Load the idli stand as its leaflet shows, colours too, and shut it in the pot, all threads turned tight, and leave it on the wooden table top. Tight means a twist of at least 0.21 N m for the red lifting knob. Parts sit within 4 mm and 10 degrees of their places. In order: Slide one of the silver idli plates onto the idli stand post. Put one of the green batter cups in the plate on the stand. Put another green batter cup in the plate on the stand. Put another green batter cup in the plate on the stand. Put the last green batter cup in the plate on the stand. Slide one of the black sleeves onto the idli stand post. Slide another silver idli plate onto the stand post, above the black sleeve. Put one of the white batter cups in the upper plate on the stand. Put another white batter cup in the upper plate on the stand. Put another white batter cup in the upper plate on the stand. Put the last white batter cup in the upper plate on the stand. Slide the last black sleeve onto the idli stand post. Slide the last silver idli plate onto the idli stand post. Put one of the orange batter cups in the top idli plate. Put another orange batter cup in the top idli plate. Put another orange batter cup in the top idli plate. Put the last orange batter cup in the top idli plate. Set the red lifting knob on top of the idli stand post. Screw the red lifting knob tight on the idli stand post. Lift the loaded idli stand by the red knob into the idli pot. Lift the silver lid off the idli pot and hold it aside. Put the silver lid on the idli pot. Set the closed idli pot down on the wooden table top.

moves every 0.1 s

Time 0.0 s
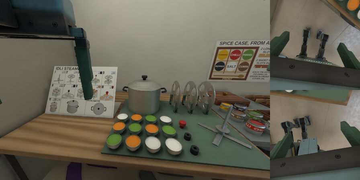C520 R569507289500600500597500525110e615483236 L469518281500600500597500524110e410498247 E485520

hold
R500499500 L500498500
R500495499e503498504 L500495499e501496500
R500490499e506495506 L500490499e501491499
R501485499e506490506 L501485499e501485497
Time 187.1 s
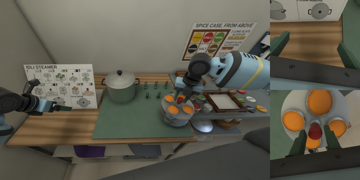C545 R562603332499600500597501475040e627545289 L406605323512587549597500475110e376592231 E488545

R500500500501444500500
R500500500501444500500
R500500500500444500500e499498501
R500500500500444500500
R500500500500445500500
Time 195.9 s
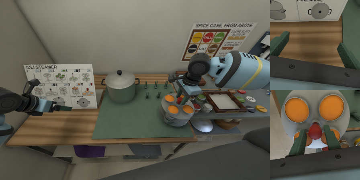C545 R563603332501600500473500596040e627545289 L406605323512587549597500475110e376592231 E488545

R500500500500444501500
R500500500501445501500
R500501500501444500500
R500500500501444500500e500498500
R500500500500444500500
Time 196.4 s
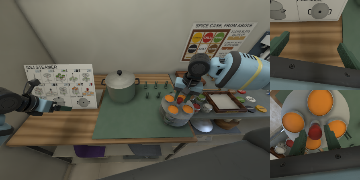C545 R562603332500600500403500526040e627545289 L406606323512587549597500475110e376592231 E488545

R500499500500444500500
R500500500500444500500
R500500500501444500500e500498500
R500500500501448500500
R500499500500468500500
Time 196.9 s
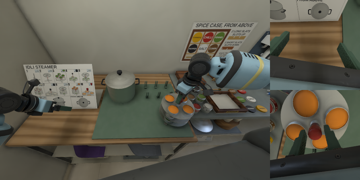C545 R563603331500600501428501430040e627544288 L406605323512587549597500475110e376592231 E488545

R500500500500488500500
hold
hold
R500501500500501500460
hold
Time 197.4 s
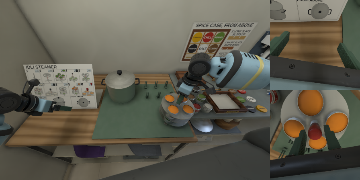C545 R563603331500600501436501423037e627544288 L406605323512587549597500475110e376591231 E488545

hold
hold
hold
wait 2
R500500500499523500500
R500500500499546500500
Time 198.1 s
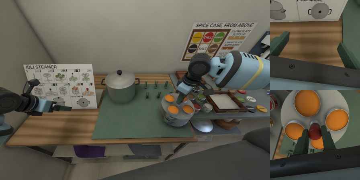C545 R563603331500600501420501440028e627545289 L406605323512587549597500475110e376591231 E488545

R500500500499555500500e500498500
R500500500499556500500
R500501500499556500500
R500501500499556500500
R500501500499556500500e499498501
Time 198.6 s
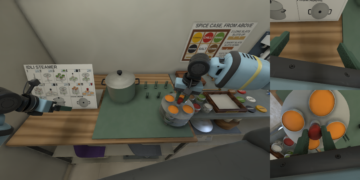C545 R562603332501600500408501539028e627545289 L406605323512587549597500475110e377592231 E488545

R500501500499557500500
R501501500500556500500
R501501500500556500500
R501501500499556500500e500499500
R501501500499556500500
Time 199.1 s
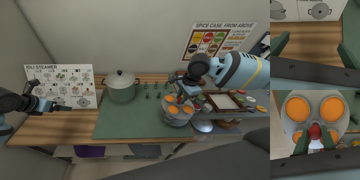C545 R563603332501600500488500599028e627545289 L406605323512586549597500475110e377592231 E488545

R501501500499556500500
R501501499499556500500
R501501499499556500500e501499499
R500501499499556501500
R500501499499556501500
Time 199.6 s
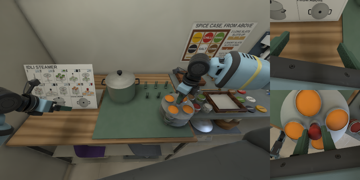C545 R562604332500600500580500561028e627545289 L406606323512587549597500475110e377592231 E488545

R500501499499556501500
R500501499499556501500e501498499
R500501499499556501500
R500501499499556501500
R500501499499556501500
